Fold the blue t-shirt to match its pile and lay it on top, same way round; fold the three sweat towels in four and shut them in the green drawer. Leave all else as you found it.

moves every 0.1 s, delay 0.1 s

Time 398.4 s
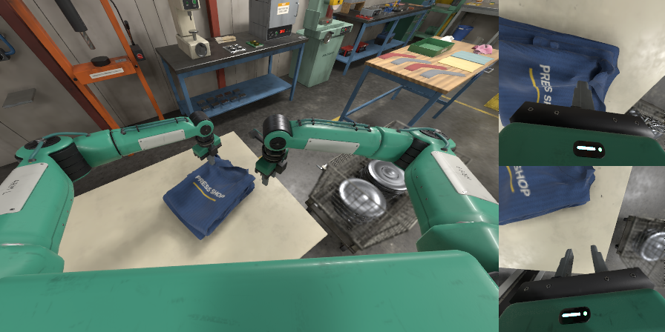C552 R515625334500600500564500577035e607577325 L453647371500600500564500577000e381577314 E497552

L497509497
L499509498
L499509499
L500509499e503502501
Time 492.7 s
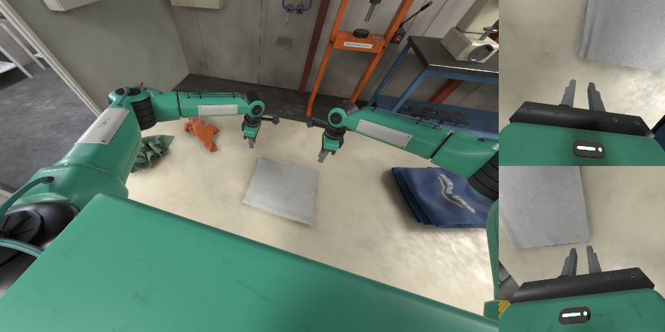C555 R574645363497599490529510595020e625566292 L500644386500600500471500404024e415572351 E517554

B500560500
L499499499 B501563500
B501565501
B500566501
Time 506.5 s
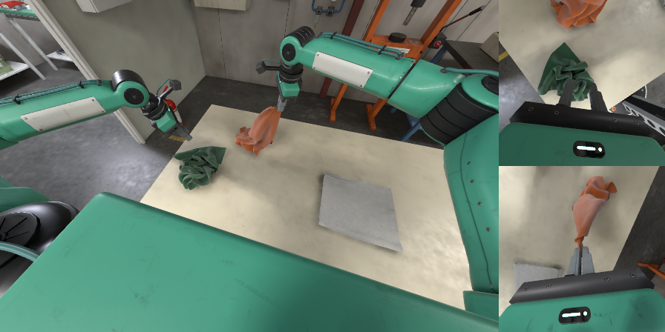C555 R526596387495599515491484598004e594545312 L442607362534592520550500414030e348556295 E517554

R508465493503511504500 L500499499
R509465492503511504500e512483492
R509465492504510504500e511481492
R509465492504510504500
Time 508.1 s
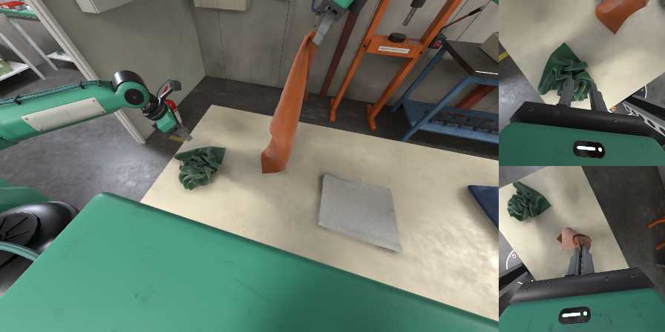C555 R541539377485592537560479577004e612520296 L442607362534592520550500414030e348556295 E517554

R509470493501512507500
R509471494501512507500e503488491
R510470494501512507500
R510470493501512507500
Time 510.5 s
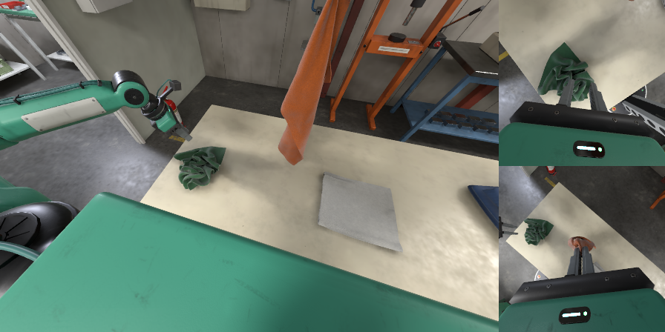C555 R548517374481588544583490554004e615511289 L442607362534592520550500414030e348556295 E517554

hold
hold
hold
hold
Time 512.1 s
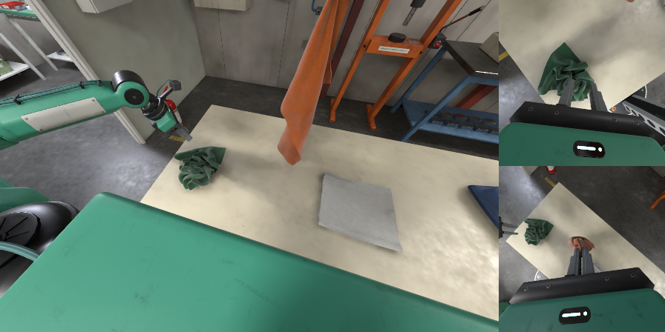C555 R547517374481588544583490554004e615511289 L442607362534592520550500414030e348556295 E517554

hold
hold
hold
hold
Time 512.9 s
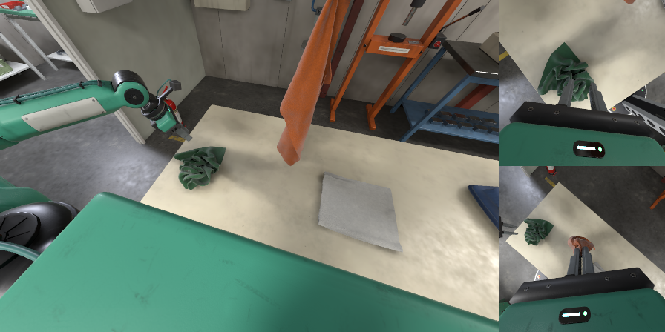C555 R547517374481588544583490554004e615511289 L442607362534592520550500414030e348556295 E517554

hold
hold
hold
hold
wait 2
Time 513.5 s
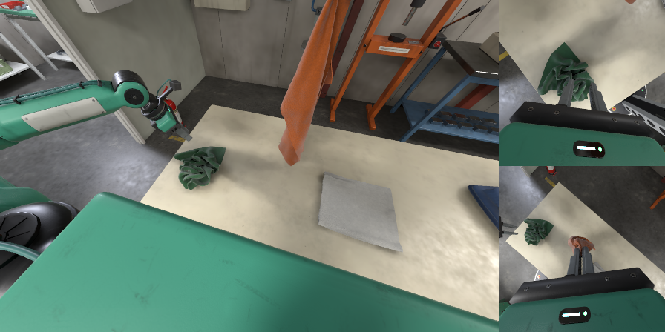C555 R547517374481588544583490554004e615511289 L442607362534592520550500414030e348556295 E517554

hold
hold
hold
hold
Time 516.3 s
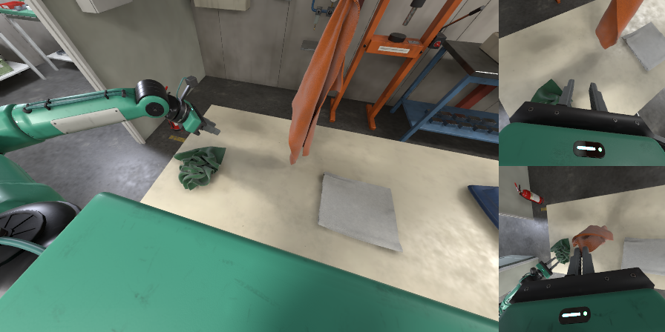C555 R552519376479590538595528485004e615510289 L469602365558575534550500414030e353559306 E517554

R504501499497510505500 L520494497503499495500
R503501499497510505500 L520495496503499495500
R503501500497510504500 L519495497503500496500
R503501500496510504500 L518495497503500495500
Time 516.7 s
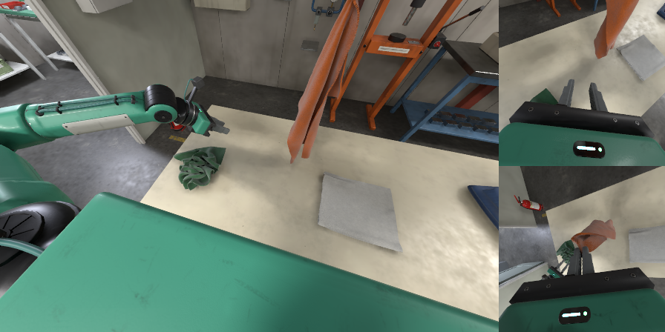C555 R554520377479591536589533469004e615511289 L477600364562568538552500414030e356560310 E517554

R503501499497510504500 L519495497503499495500
R504501499497510504500 L519495497503499495500
R504501499497510504500 L520494497503499495500
R504501499497510504500 L519495497503499495500
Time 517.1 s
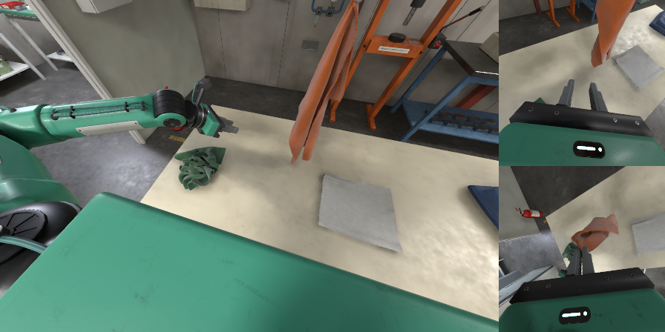C555 R555521378479591535581536454004e615511289 L485598364567562541552500415030e359562314 E517554

R503501499497510504500 L519495497503499495500
R503501500496511505500e498498500 L518495497503499495500
R503501500496510505500 L519494496503500496500
R503501499497509504500 L520494496503499496500e512508514
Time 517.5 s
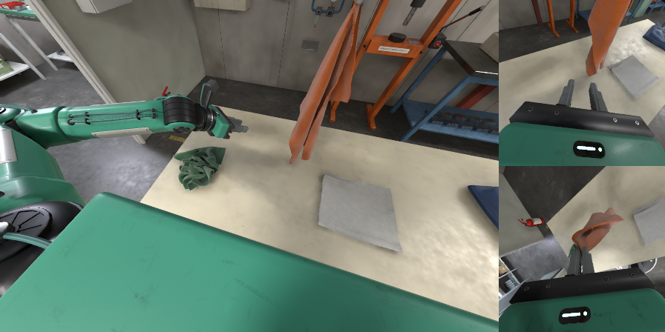C555 R556522378478592533570538440004e615511289 L493596363571555545554500416030e364566319 E517554

R503503499498509503500 L521494495504499495500e515509514
R502506499499507502500 L525493491504499495500e517513516
R501509498499504501500 L527492488503499495500e523515518
R501511498499503501500 L529492487503499495500
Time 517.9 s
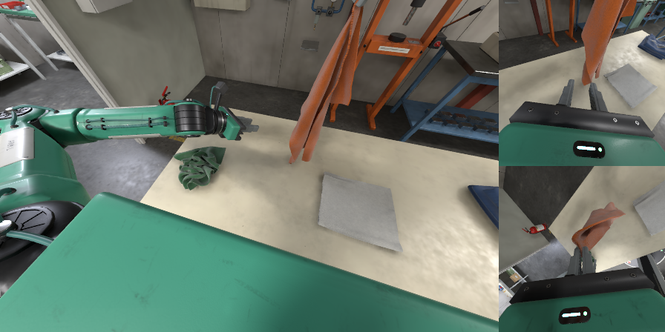C555 R557524379478592532561539431004e615511289 L503594361574547548555500416030e370570325 E517554

R501511498499503502500 L529492487504499495500
R501511498500503502500 L529492487504499495500
R501510498500503501500 L528492487504499494500
R500510498499503501500 L528492487504499494500
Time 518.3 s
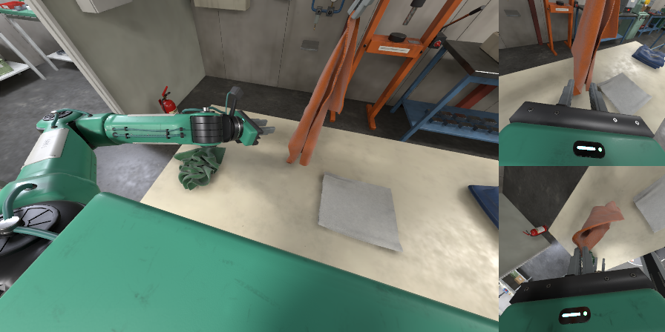C555 R557530379478592532556539427004e618514289 L517590355576538552556500417030e384581334 E517554

R500510498499503501500 L528492487503499495500e532517514
R500511499500503501500 L528492487503499495500e534515513
R501511499500503501500 L528492487504499495500e535517511
R501510498499503501500 L528492487504499495500e535519509
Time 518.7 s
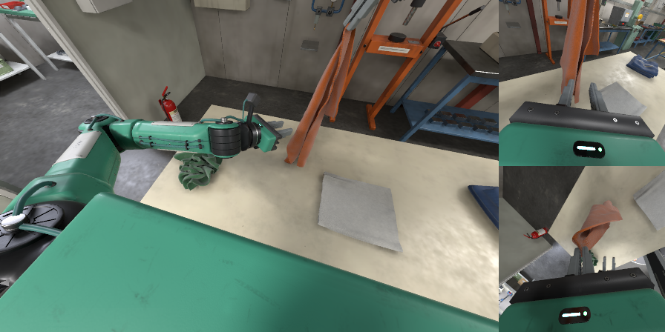C555 R557534379478592532553539425004e619516289 L528587351578530555557500418030e395586339 E517554

R500509498499503501500 L526492488503499495500e532516507
R499505498 L516495492502499497500
R499501498 L505498496
hold
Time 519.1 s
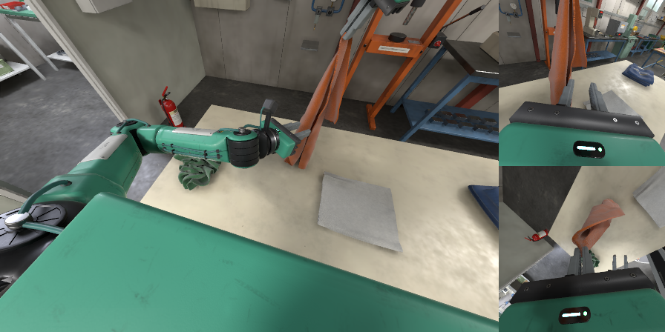C555 R557539379478592532550539422004e620518289 L538585347579522557559500419030e408593342 E517554

hold
hold
R500499499
R499499500 L500500500
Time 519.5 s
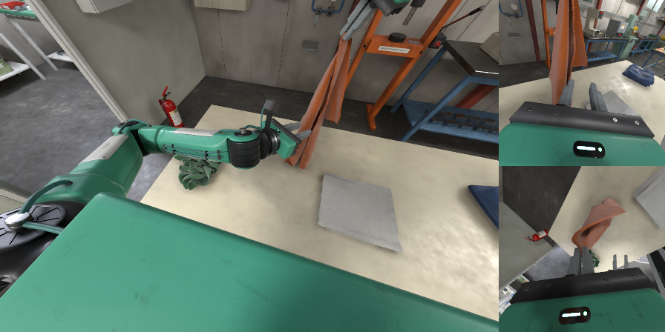C555 R557538379478592532550539422004e620518289 L538585347579522557559500419030e409593342 E517554

hold
hold
hold
hold
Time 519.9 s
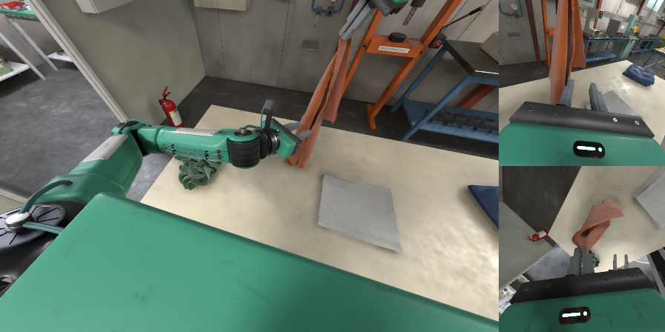C555 R556539379478592532550539422004e620518289 L538585347579522557559500419030e408593342 E517554

hold
hold
hold
hold
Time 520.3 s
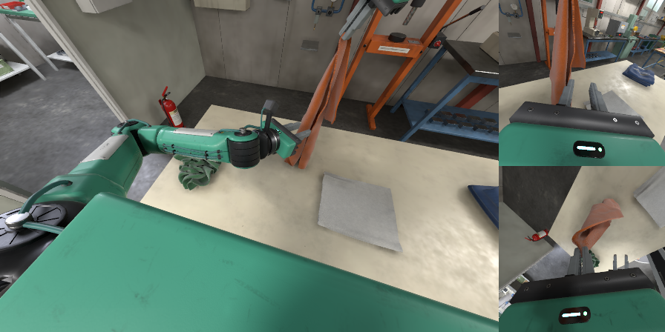C555 R556539379478592532550539422004e620518289 L538585347579522557559500419030e408593342 E517554

hold
hold
hold
hold
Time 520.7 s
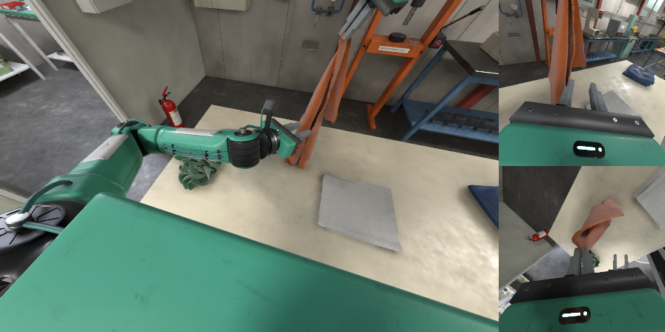C555 R556539379478592532550539422004e620518289 L538585347579522557559500419030e408593342 E517554

hold
hold
hold
hold
hold
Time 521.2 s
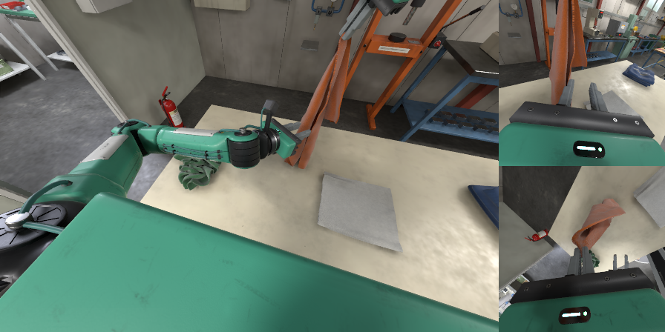C555 R556539379478592532550539422004e620518289 L538585347579522557559500419030e408593342 E517554

hold
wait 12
L508501500500496500500
L515502502499492501500
L518502503499491501500
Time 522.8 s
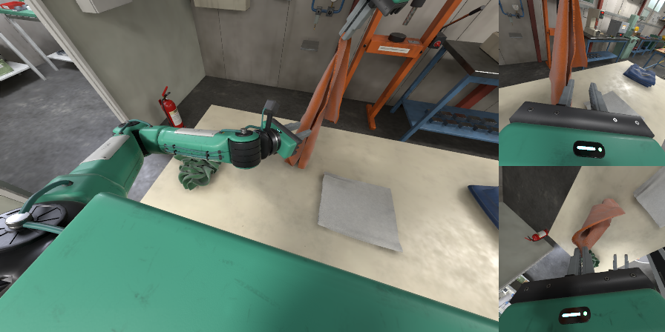C555 R556538379478592532550539422004e620518289 L541585347577523560562500421030e415595343 E517554

L518502503499491501500
L518503503499490501500
L517502503499490501500
L517501502499490501500e535503502
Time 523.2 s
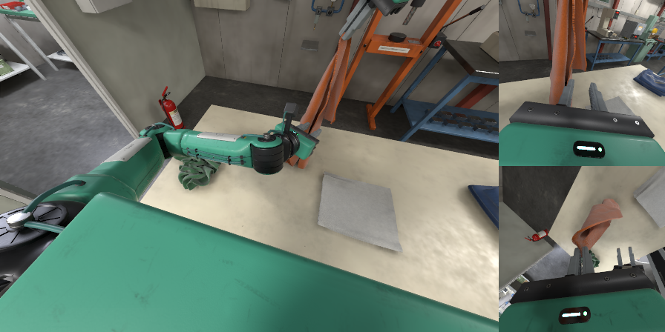C555 R556539379478592532550539422004e620518289 L547586349568525569571500430030e427599344 E517554

L517501503499491501500
L516502504499491501500
L515503504499490501500
L515503506499490501500
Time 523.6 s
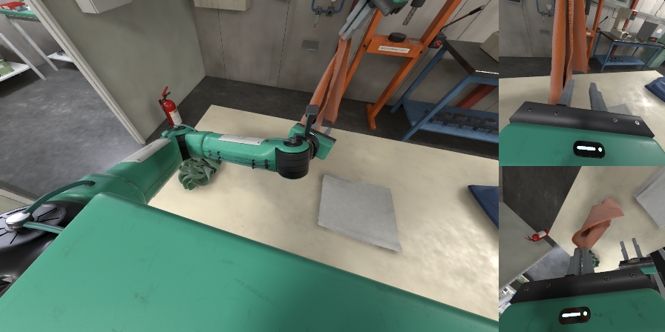C555 R556539379478592532550539422004e619518289 L556588351556527579582500442030e446601344 E517554

L514503509499490501500
L513504511498490501500
L512504511498491501500e524498496
L512503510499491501500e523497497
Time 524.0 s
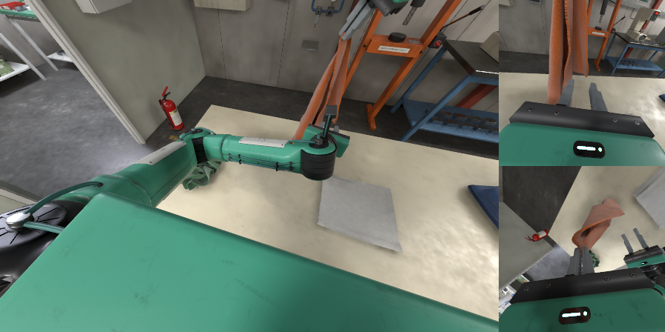C555 R556539379478592532550539422004e619518289 L562589355544529585589500454030e455601342 E517554

L512503510499491501500e523497496
L510504512499494500500
L507504515499497500500
L505505516
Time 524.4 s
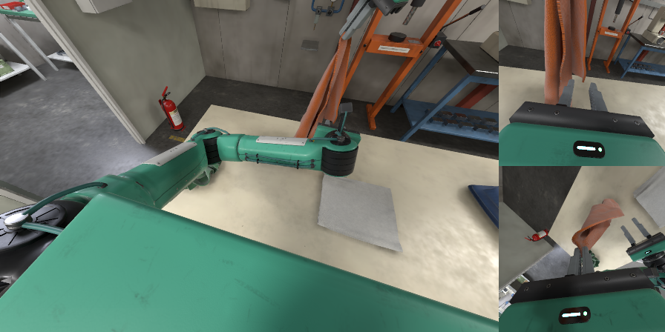C555 R556538379478592532550539422004e619518289 L568592362533531589594500466030e465600340 E517554

L504505517
L504505516
L504505515
L502503509e499497502
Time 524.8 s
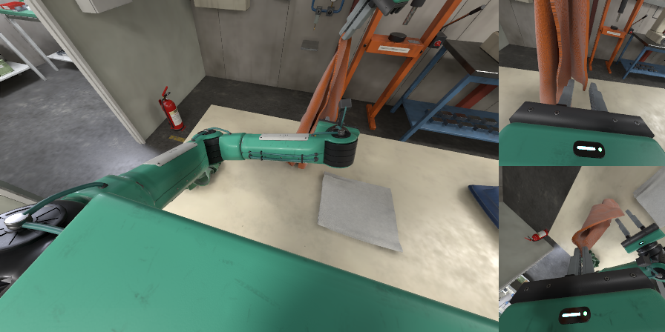C555 R556538379478592532550539422004e619518289 L570594368532532589594500466030e465600340 E517554

hold
hold
hold
hold
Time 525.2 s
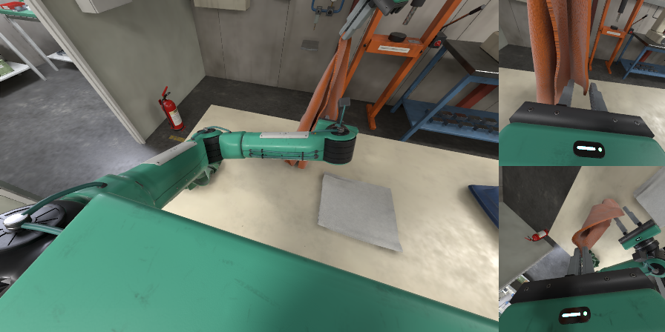C555 R556538379478592532550539422004e619518289 L571595371532532589594500466030e465599341 E517554

hold
hold
L498498500
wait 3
L499499499500500500493
hold
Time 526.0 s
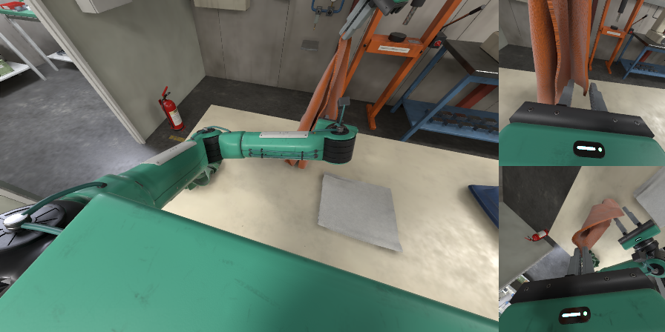C555 R556538379478592532550539422004e619518289 L571595371532532589594500466030e464599341 E517554

L499499499500500500493
hold
L499499499501500500493
hold
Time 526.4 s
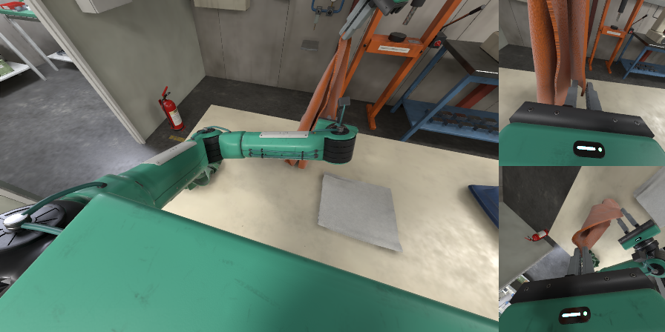C555 R556538379478592532550539422004e619518289 L571595371532532589594500466016e464599341 E517554

L499499499500500499497
hold
L499499499500500500497
hold
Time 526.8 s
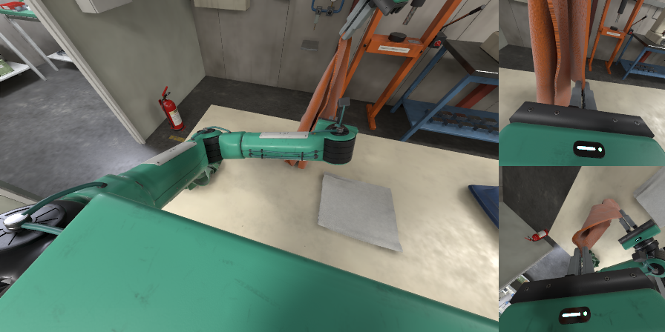C555 R556538379478592532550539422004e619518289 L571595371532531589594500466004e464599341 E517554

hold
L499499499500500500504
hold
L500499499
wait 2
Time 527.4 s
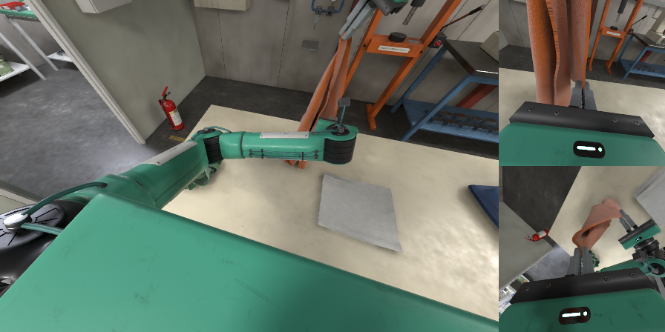C555 R556538379478592532550539422004e619518289 L571595371532532589594500466003e465599341 E517554

hold
hold
R500498495502495497500 L490496498499503501500
R501497492504490494500 L482493497498507502500
R500497491504489493500 L479491496498508501500
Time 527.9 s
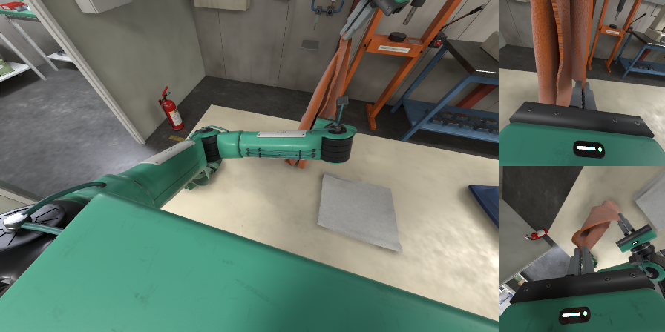C555 R557538377479592533557539428004e620518288 L567594371536534587592501461003e459599342 E517554

R500497491503489493500 L479491496499508501500
R502497491504489494500 L480492496499508502500e472494507
R502497491504488494500 L481493497498508502500e473492507
R502498491504488493500 L481493496498508502500
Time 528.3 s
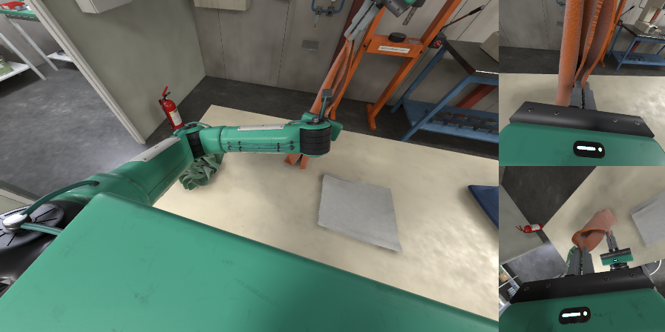C555 R558538374482592535570537439004e622518286 L560591369544536582588502452003e451598344 E517554

R502498491504488493500e504498495 L480492496498508502500
R501497491504488493500 L480492496498508502500
R501496491504489493500 L480492496498508502500
R502497491504489493500 L481492496498508502500
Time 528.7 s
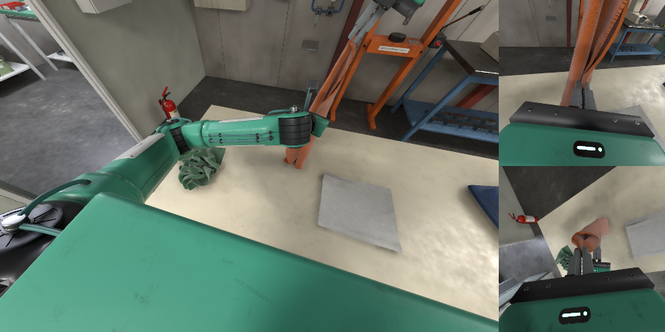C555 R559537371485591538583532455004e625517284 L552588368553540575581503441003e438595346 E517554

R502497491504488493500 L481492496498508503500
R502497491504488494500 L480492496498507503500
R501497491504488494500 L481492496499507503500
R501498490503489492500 L483490496500507505500
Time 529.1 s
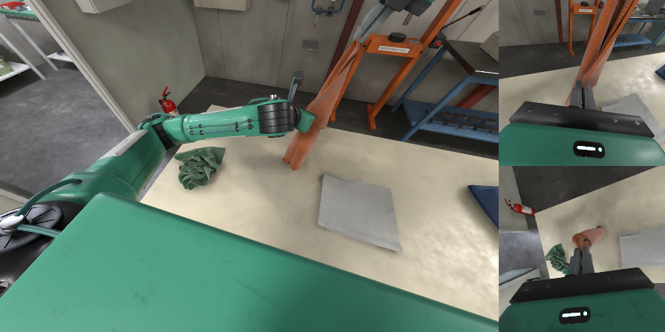C555 R560536367486590541593526473004e627517281 L543585366559545567574505432003e426592347 E517554

R500498489503489492500 L484486496501506507500e484478505
R500497488503489492500 L484485495501505509500
R500497488503489492500 L485485495502505510500
R500498488503489492500 L486485496502505509500
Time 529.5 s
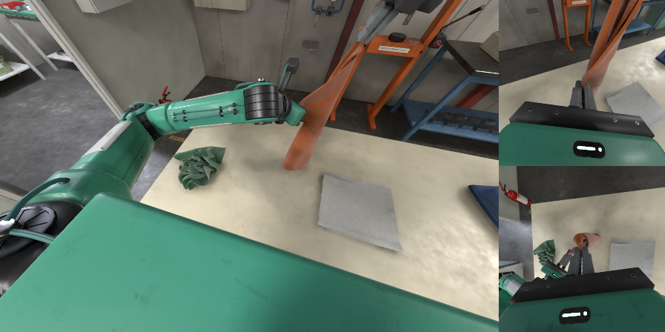C555 R561535363490590543598516490004e629517279 L536579365559551563566514426003e419583349 E517554

R500498488503489491500e502496495 L485486496502505509500
R500497488502489491500e502495495 L485485496502505509500
R500497488502489492500e502498496 L485484495502505509500
R500498488503489492500e503500496 L484485496501505509500
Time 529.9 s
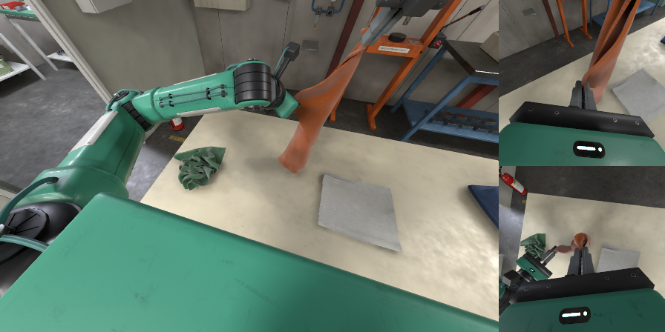C555 R561535358494589545600503507004e631515276 L530573363556557560558525422003e414575350 E517554

R500498489503489492500e503499496 L485485496501505509500
R500497489503489492500 L485485496502505509500
R500498488503489491500 L485485495502505509500
R500498488502489491500 L485485495502505509500
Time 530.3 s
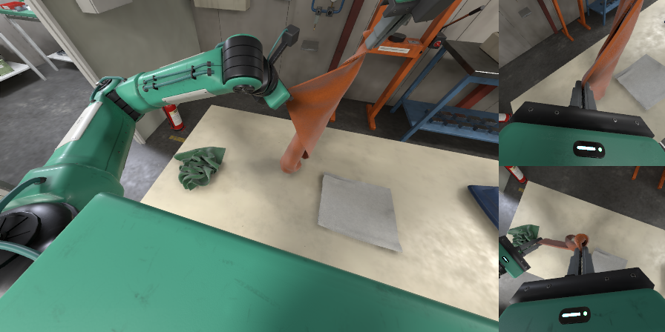C555 R561535354497587549597490524004e633515273 L523567362552563557548534419003e410566350 E517554

R500497488502490492500 L484485496502505509500
R500497488503489492500 L484485496502505509500
R499497489503489491500 L485485495502505510500
R499497489502490491500 L488485495503504510500
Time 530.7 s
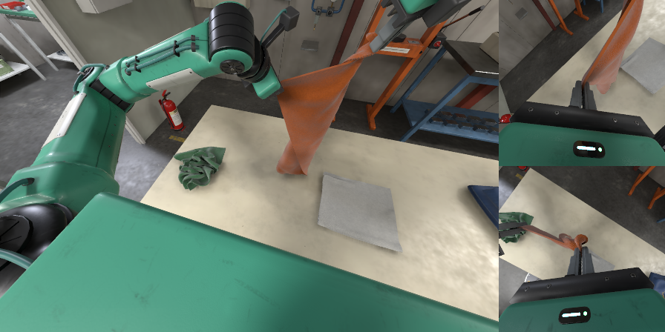C555 R561534349499586552589477539004e635515271 L516561360548569555536542417003e406559349 E517554

R498498489501491490500 L490484494503504509500
R498498489500491490500 L491483493503504509500
R497498489500490490500 L491483493504505510500
R497498489501490489500 L491484492504505510500
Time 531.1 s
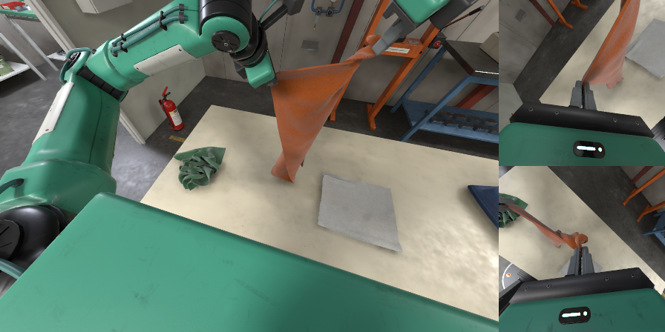C555 R561533345504585553578464551004e634513270 L512554358541573555524550417003e406551350 E517554

R498498489501491489500 L492483492504504509500
R498497489501491490500 L492483493504504509500
R498497489501491490500e498493496 L491483493503505510500
R498498489500491489500 L491483493503505510500
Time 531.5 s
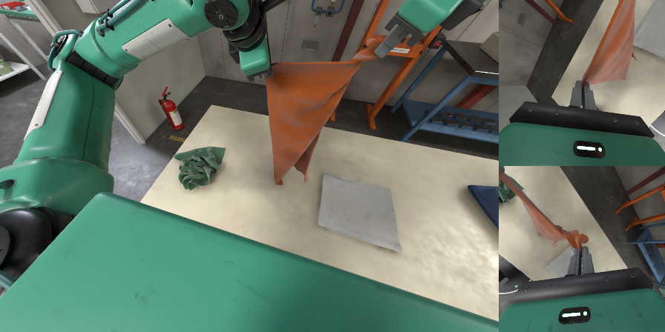C555 R560533341509583555564452560004e634511269 L508547355534575557510557419003e408543349 E517554

R497498489500491489500 L491483492504505509500e498477495
R497498489501491490500 L491483493504505509500e493469491
R497497488501490490500 L491483493504504509500e493468490
R498497489501490490500 L491483492504504509500e494470489
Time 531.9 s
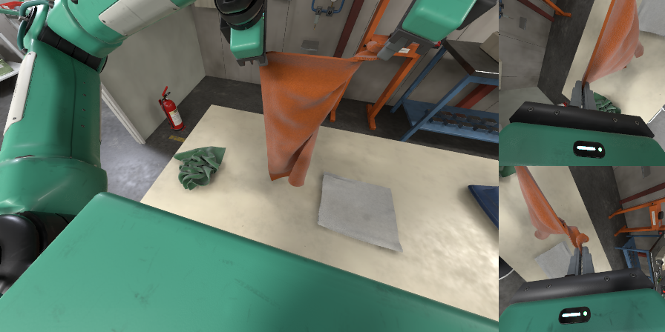C555 R559532337514580558546443568004e633508267 L505540353527576559495562422003e407532347 E517554

R498498489501491489500 L491483493503505510500e494470488
R498497489501491489500 L491482493503505510500e494471487
R497497490500491490500 L491483493503504509500e495474487
R498498493500495494500 L494490495502503505500e497486492
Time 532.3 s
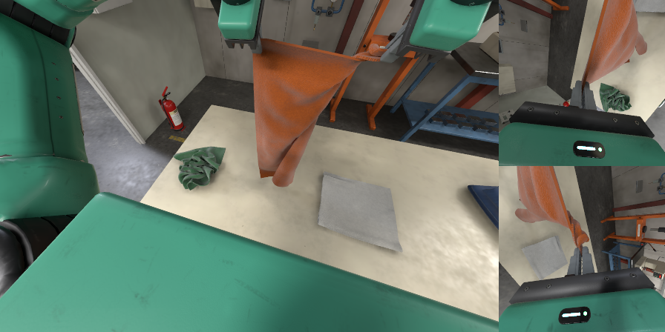C555 R557531332518577561527436572004e633506266 L501532350520577561481564426003e405518342 E517554

R500499497 L498496498501501502500
hold
hold
hold
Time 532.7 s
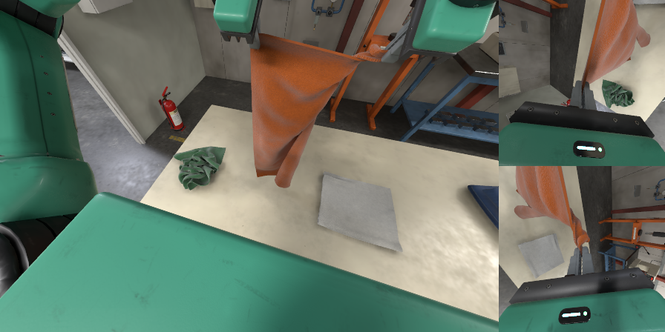C555 R557531332519576562522435573004e632505265 L500531349518577561477564427003e404514340 E517554

hold
hold
hold
hold
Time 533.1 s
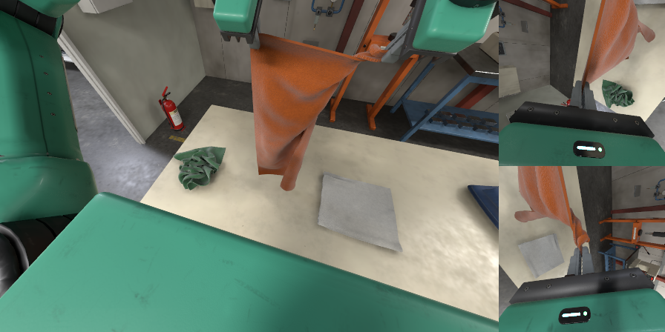C555 R557531332519576562522435573004e632505266 L500531349518577561477564427003e404514340 E517554

hold
hold
hold
hold
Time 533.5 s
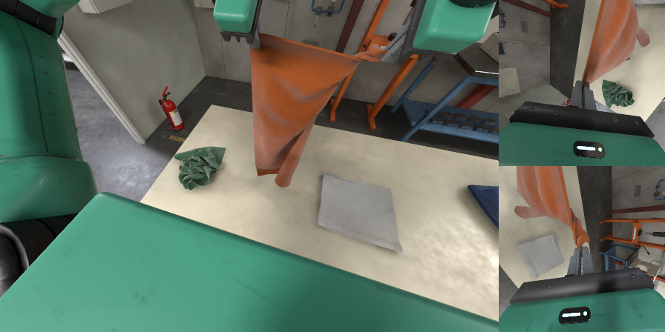C555 R557531332519576562522435573004e632505265 L500531349518577561477564427003e404514340 E517554

hold
hold
hold
hold
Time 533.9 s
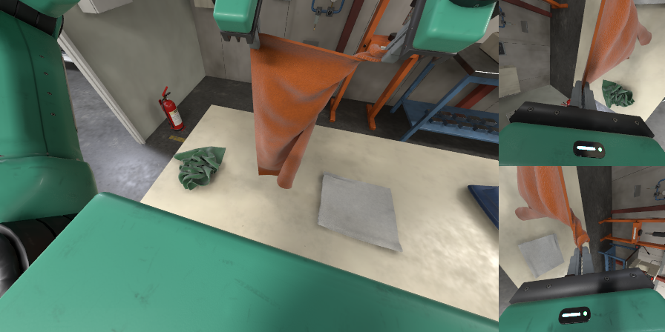C555 R557531332519576562522435573004e632505265 L500531349518577561477564427003e404514340 E517554

hold
hold
hold
hold
